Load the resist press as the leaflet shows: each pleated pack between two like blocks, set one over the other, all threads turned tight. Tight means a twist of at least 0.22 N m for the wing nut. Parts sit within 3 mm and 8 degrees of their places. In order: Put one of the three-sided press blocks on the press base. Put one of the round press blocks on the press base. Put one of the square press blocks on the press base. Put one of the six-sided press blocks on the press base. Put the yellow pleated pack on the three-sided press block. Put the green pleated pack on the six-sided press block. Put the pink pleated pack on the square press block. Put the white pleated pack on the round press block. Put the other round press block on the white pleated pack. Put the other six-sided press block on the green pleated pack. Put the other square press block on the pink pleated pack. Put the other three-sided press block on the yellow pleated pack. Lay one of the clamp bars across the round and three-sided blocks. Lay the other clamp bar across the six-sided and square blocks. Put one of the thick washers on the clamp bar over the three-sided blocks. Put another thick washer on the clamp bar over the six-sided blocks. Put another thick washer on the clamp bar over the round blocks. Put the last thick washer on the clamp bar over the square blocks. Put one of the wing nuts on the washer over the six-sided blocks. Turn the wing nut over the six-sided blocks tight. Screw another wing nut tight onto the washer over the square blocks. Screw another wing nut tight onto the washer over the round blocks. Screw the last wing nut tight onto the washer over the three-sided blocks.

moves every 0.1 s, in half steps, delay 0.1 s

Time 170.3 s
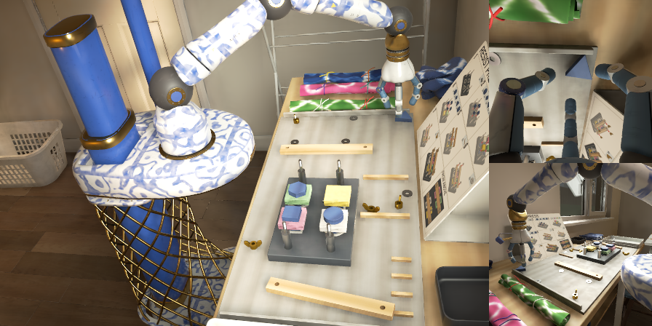C536 R579691555500600500575500433056t500471649i539522647m471517649e503600552

R500500500t500508499m505497499
R500512500t500508499m506497499
R500524500t500508499m506497499
R500528500t500506499m505497500
R500526500m505497499
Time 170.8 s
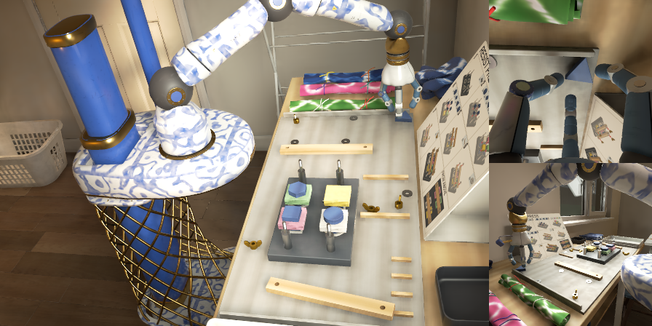C536 R579695555500600500575500433042t500483647i539522647m479513648e504602553

R500522500m505497499
R500516500m505497499
R498512499
R499510498
R500506500
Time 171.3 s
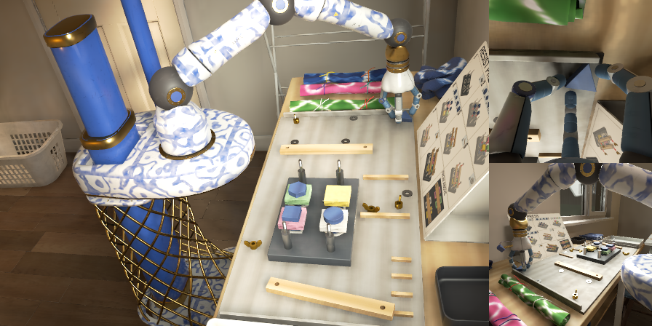C536 R579700555500600500574500433036t500484647i539522647m485509647e505604553

hold
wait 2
Rt500504501i494497500m503498501
hold
Rt500505500i494497500
Rt500505499i496497500m504498500
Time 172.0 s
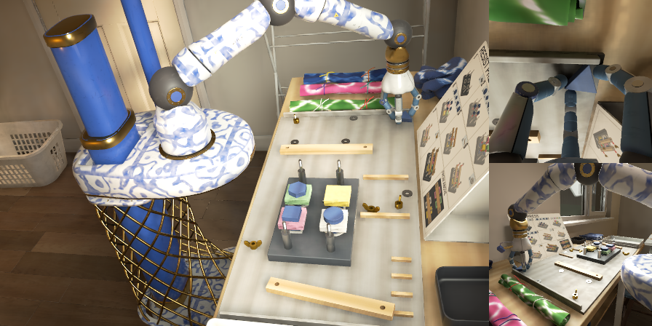C536 R579700555500600500574500433029t500488648i535520647m487508648e505604553

Rm504497499
Rt500505498i496497499m504497499
Rt500506497i494497499m505496498
Rt500508496i493496498m506496497
Rt500509496m506495497
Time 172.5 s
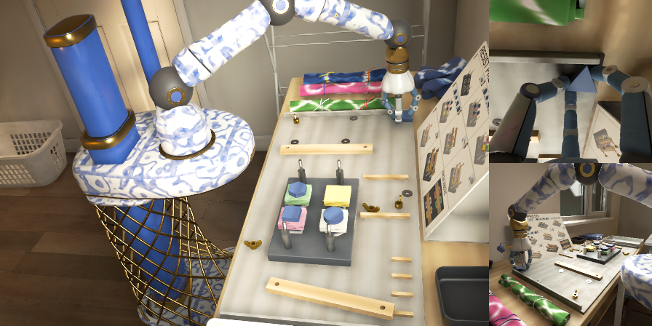C536 R579700555500600500574500433024t500491647i533519647m488507649e505604553

Ri493496498
Rt500509496
hold
hold
R500494500
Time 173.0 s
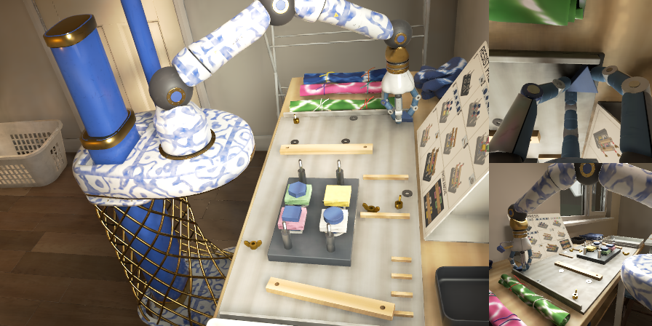C536 R579700555500600500574500433024t500492647i533519647m489507649e505604553

R499488496
R490474486500502500500
R479462471500504500500
R462448448500508500500e470438490
R446444428501510502500e462426482
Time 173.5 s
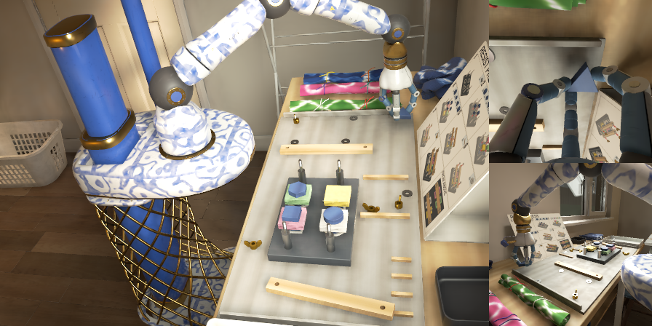C536 R575692549501600500572499431024t500493647i533519647m488508649e501595551

R436444414501512502500e457424473
R433448405501512502500
R431454403499512502500
R431458403499512502500
R428460402499514502500
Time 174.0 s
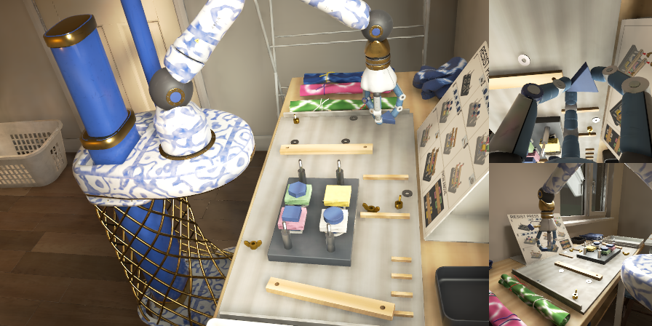C536 R557679524500600500564500423023t500493647i533519647m488508649e488576542

R428462400501514502500
R428468400501514502500
R427474398499514502500
R427480398498514501500
R427486398498514501500
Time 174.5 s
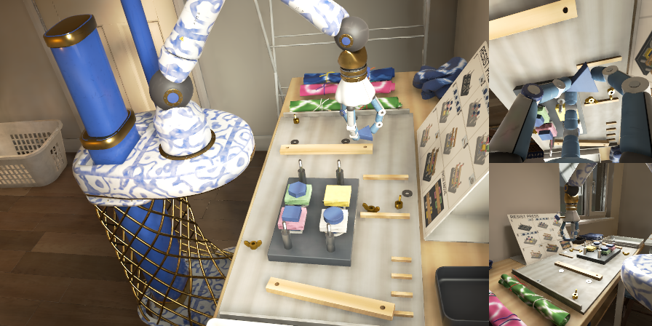C536 R538671497501600500554500416023t500493647i533519647m488508649e477565531

R428498400499512502500
R428512402499512502500e496496466
R438536414501512502500e512508468
R452556433500510500500
R472558458
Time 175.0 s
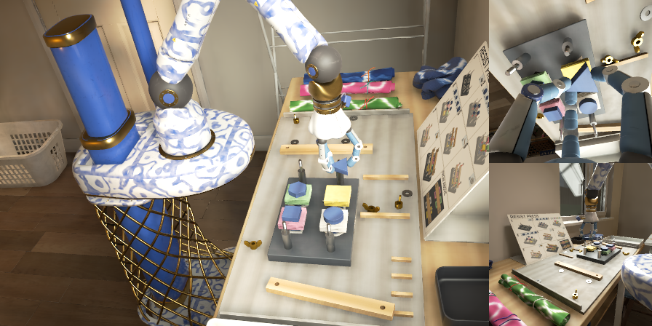C536 R521678473500600501544500410023t500493647i533519647m488508649e477566520

R487548483498502501500
R495528495
R500508500
hold
hold
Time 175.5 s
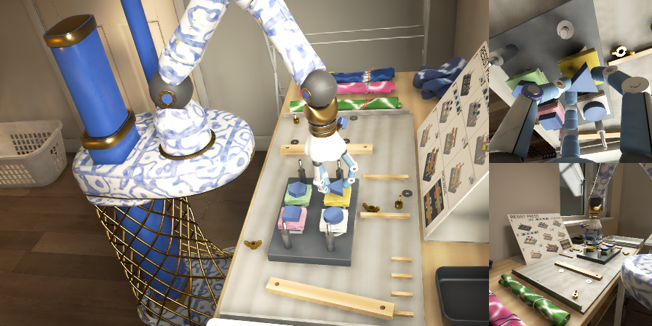C536 R519684471500600500543500410023t500493647i533519647m488508649e480568518

hold
R501506504494512500500
R502510506489520499500
R502510506492516500500
R500508500
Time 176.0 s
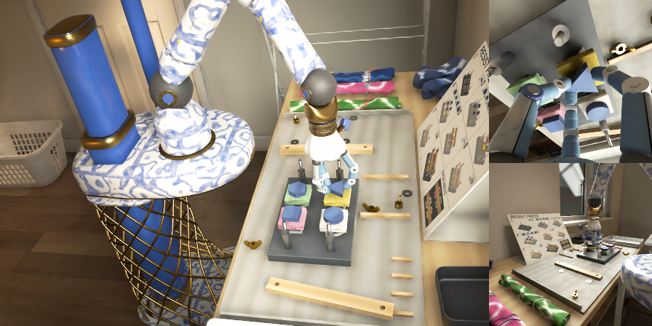C536 R519686472500600495534495406023t500493647i533519647m488508649e481569521

R502506499
hold
hold
hold
R498498501
R498496501
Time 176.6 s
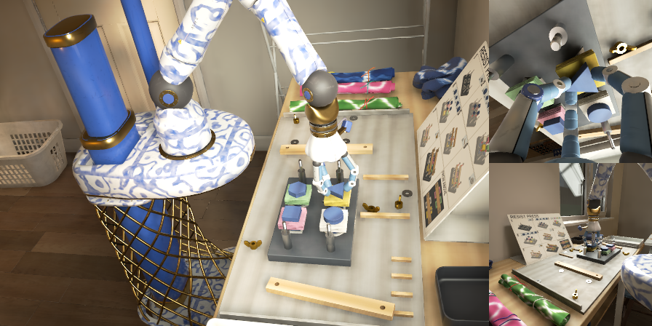C536 R520687472500600495534495406023t500493647i533519647m488508649e482569521

R498496501
hold
R498502501
hold
R500502500
hold
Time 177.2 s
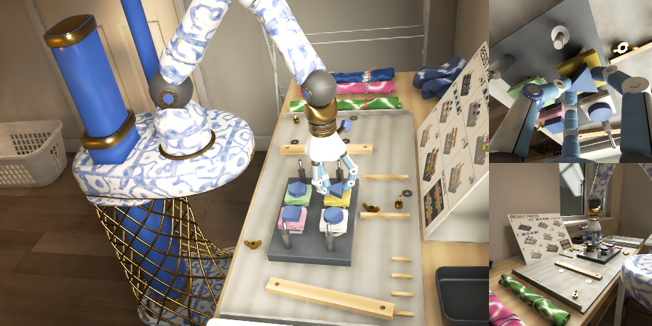C536 R519687472500600495534495406023t500493647i533519647m488508649e482569521

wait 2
Rt500499500i499499500m503497499
R500502500t500501500i499500500m501500500
Rt500499500i501500500m499500500
Rt500499500i501501500m499501500
Rt500498500i502501500m498501500
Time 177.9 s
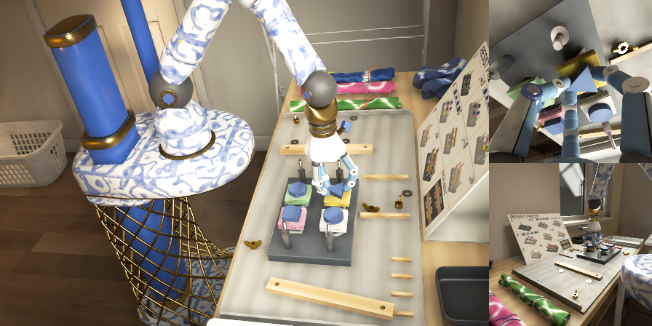C536 R519687472500600495534495406026t500491647i534520647m488508649e482569521

Rt500498500i502502500m497502500
R499496498t500488499i507504500m489506498
R500490500t500480500i511506500m484509498
R499476504t500477499i514508499m483509498
R499458513500504500500t500479500i516509500m484509499
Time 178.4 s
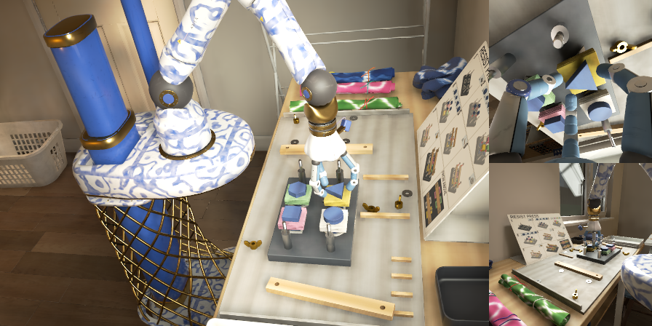C536 R519684472500600495534495406058t500471647i545526647m474516647e480568522

R503444539500512500500t500485500m488506500
R507442569502520499500t500491500i506503500
R508458595504528499500i500500499
R508480610504532499500i498499500
R509502618504534501500i497498500
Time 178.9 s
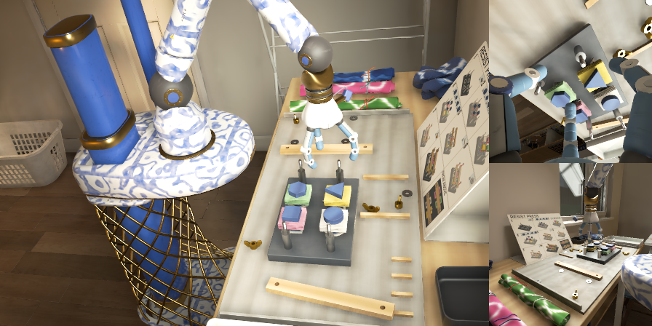C536 R521673492500600496514496401084t500456647i554531647m462522647e469561533

R510516618504534501500i497498500
R509530614504534499500i496498500e498508552
R508542610503532497500i496498500
R509554597503528497500i496497500
R505560576504524499500i496497500
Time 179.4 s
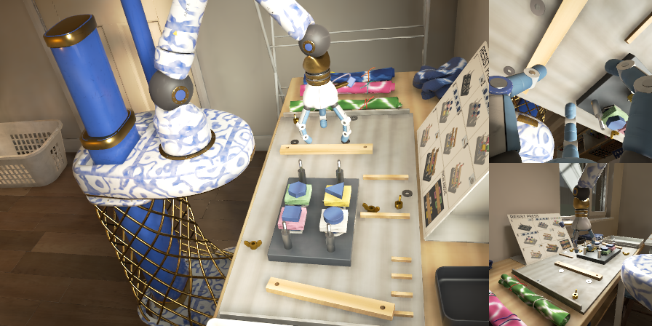C536 R523682522500600499484499401080t500456647i549528647m462522647e469563547

R503554549504514499500i496497500
R503542524502506499500i495498500
R500522506i495498500
R500506500i495498500
Ri496497500
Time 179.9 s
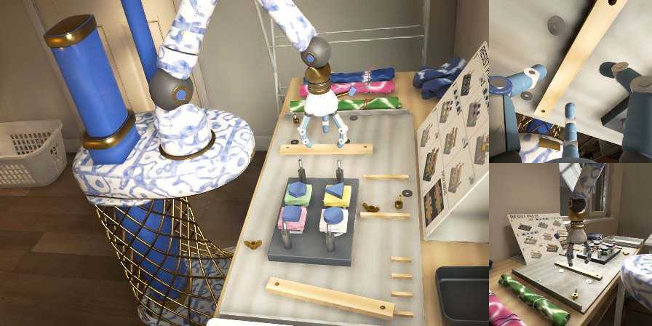C536 R523691529500600500477500403075t500456647i543525647m462522647e474567551

Ri496497500
Ri497498500
hold
R500502500t500503500i498499500m503498500
R499514498t500502500
R499526498t500506499i493496499m507496498
R499530498t500502500i497498500m501499500
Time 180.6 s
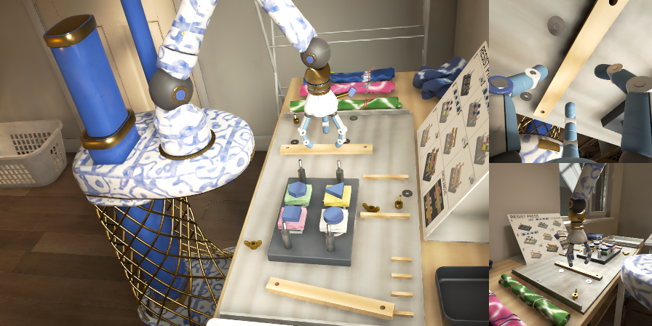C536 R523693529500600500477500403068t500458647i538522647m464520647e476569551

R499528498t500505499i495497499m505497499
R499522498t500499500i500500501m498501500
R500516500i501501500
R500508500
R500504500
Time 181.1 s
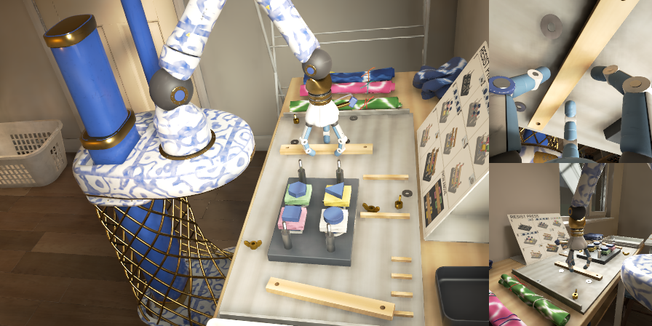C536 R523699528500600500477500403063t500460646i534520647m466519646e480571551

hold
hold
Rt500502500i498499500m502499500
Rt500508500i493496500m507496500
Rt500511500i490494500m510495500
Rt500511500i490494500m510495500
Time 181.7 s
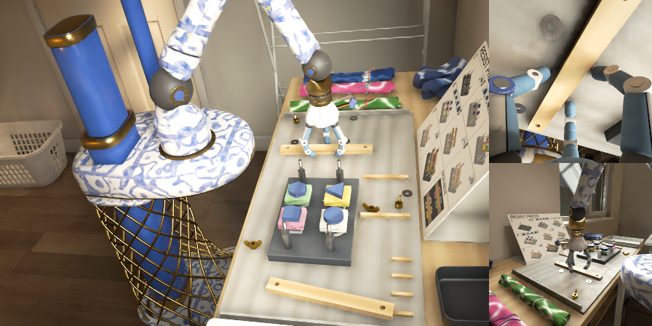C536 R523700528500600500477500403056t500465646i532518646m469518646e480572551

Rt500511500i490494500m510495500
Rt500500501
Rt500503498i496497498m503497498
Rt500509496i491493495m508493496
Rt500513494i488492493m512492493
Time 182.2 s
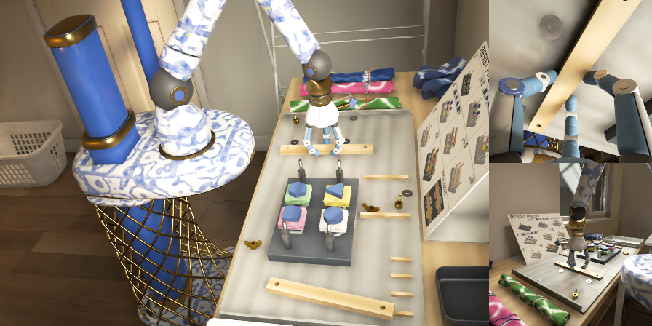C536 R523700528500600500477500403037t500471647i522514646m479514646e480572550

R500494500m511492494
R500486500t500515495i491491496m509492496
R499468496500498500500t500515495i495491497m505491497
R499448490500494500500
R498426471500482500500t500514495i496490497
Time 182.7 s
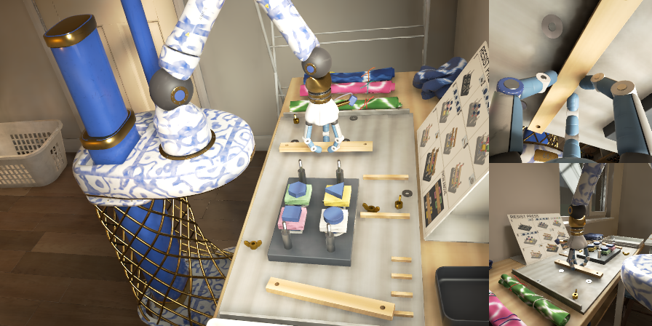C536 R523695528500600500478500402029t500472646i516513644m485513644e476568550

R498412451500468500500m504490497
R500414427502454499500i492492496m507492496
R500426406502442501500
R499442394501434502500
R499456388501428502500
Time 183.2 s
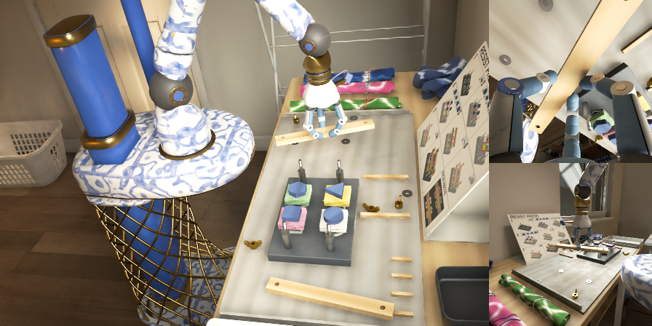C536 R523674510500600502518502402028t500472646i514513644m485513643e466560536

R500466382501426502500
R500478382501424502500
R500488382501422502500e536518450
R500494382501422502500
R499506388501428502500
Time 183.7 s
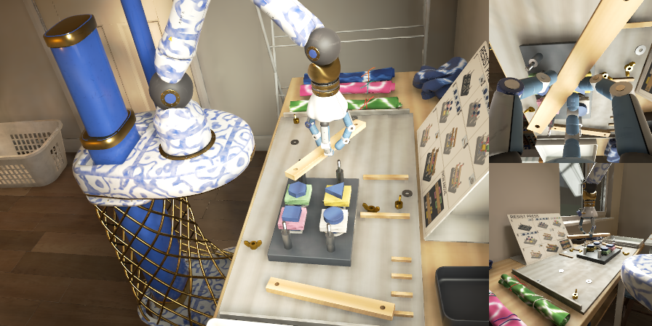C536 R523667478498600503578503437028t500472646i513513643m486513643e473563521

R497516403501438502500
R499524432499456502500
R500526463498474501500
R500516485498488499500
hold
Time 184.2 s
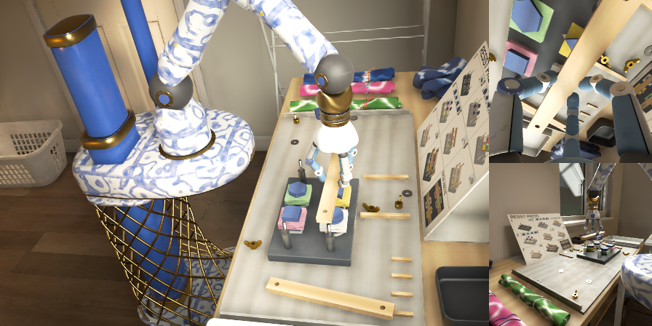C536 R523672459496600502597505474028t500472646i513513643m486513643e479569510

R501498502500500500500
hold
Ri495491496
hold
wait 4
R499508502501500504500
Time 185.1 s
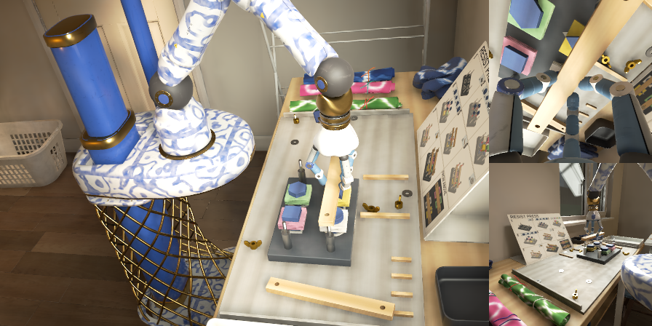C536 R523672459496600502597504475027t500472646i513513643m486513643e479569510

R499516504502498506500
R501514504
R500508500
R500506500
R500508500
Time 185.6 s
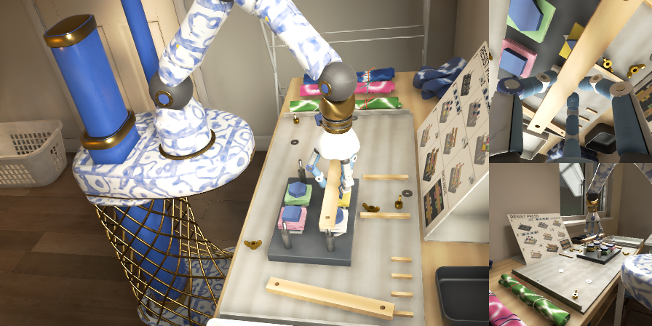C536 R523675460493600502597507476027t500472646i513513643m486513643e481570510

hold
hold
hold
R500506500t500515495i496490497m505491497
R500514500
R500520500
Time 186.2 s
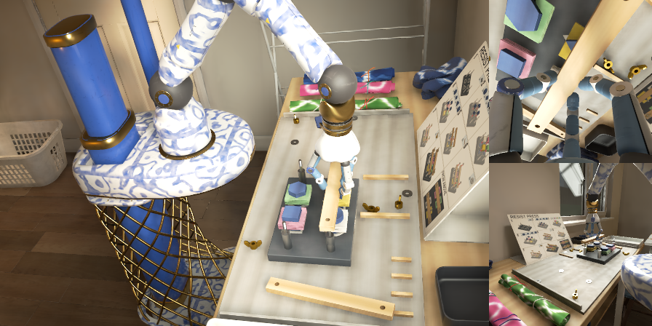C536 R523677460493600502597507476027t500472647i513513644m486512643e482571509

R500524500
R500522500
R500516500
R500510500
R500506500
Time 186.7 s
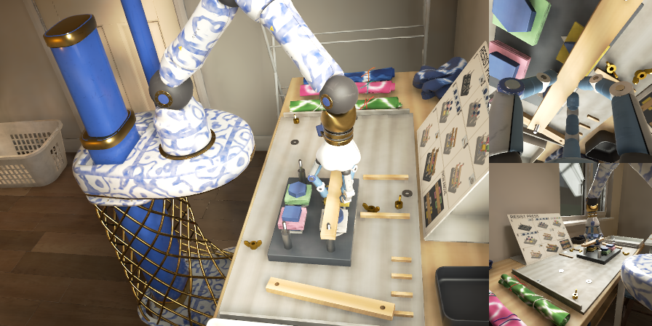C536 R523683460493600502597507476027t500472647i514512644m486512644e484573508

hold
Ri494492496m506492496
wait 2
R500500500t500512495i496494497m504494497
R500502500t500503498i506500500m494500500
Rt500492500i517506503m483506503
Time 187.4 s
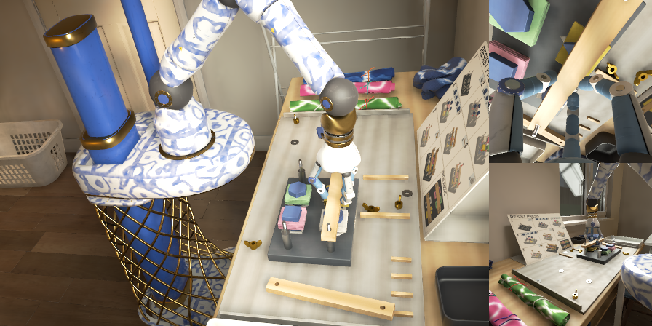C536 R523684460493600502597507476029t500472646i514513644m486513644e484574508

Rt500488500i520508503m480508503
Rt500488500i520507502m481507502
Rt500494500i510503501m491503501
R500496500i503501500m497501500
R499490498500502500500
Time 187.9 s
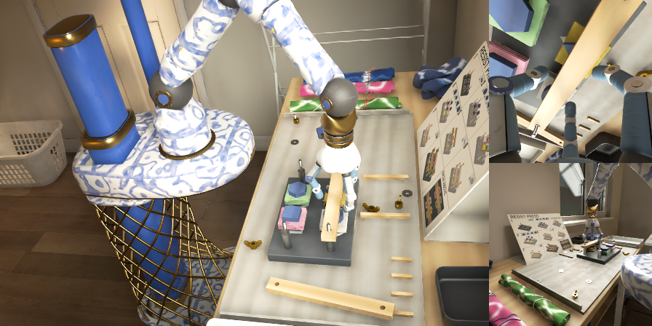C536 R523684460493600502597507476066t500459646i536520647m465520647e484573508

R496476493500508500500i499500500
R493462481500518500500
R486452450499544498500
R477452417499572496500
R469466399499588496500
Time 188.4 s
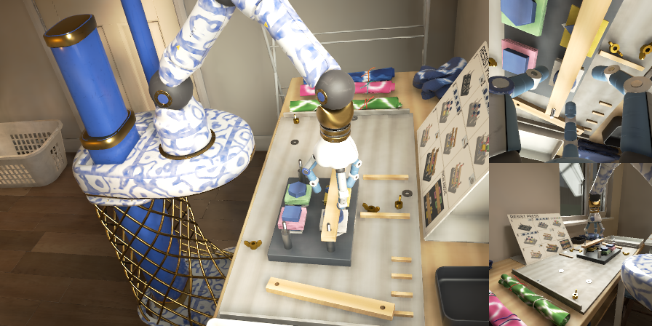C536 R520674449496600504584506446065t500459646i535520647m465520646e482572505

R468482393499596496500e514532454
R467496391496598495500e519542449
R468508388495598495500
R468522388495598497500
R470538394495596497500
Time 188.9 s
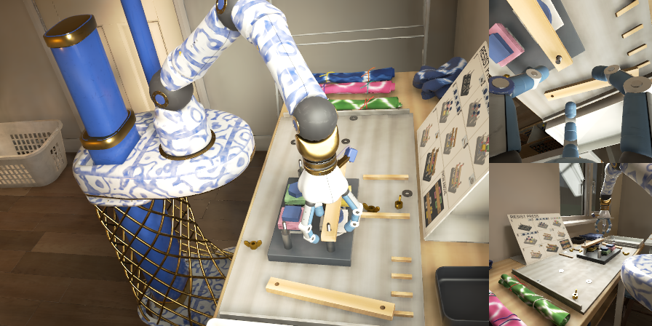C536 R512673419502600503508503400065t500459646i535520647m465520646e486585490

R474558410493582498500
R478570429494564500500
R488566458496540499500
R495552481498516499500
R499528496
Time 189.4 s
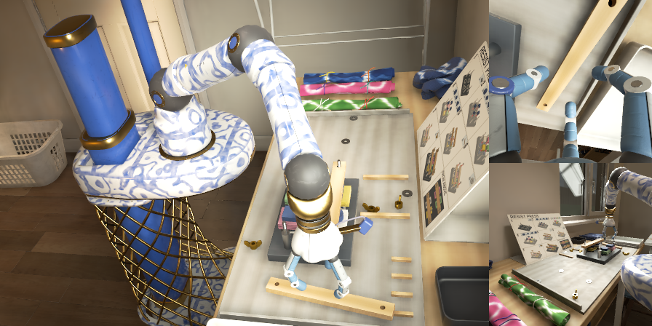C536 R508689403503600499458501409065t500459646i535520647m465520646e488599478

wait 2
R501500502500500500500
R500500500
hold
R500502500
R502514499
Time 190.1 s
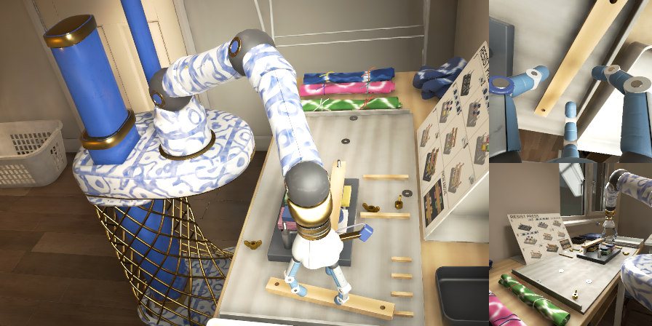C536 R508690403503600499458500409065t500459646i535520647m465520646e488600478

R503526497
R503530497501500498500
R501528498
R498524501
R500518500
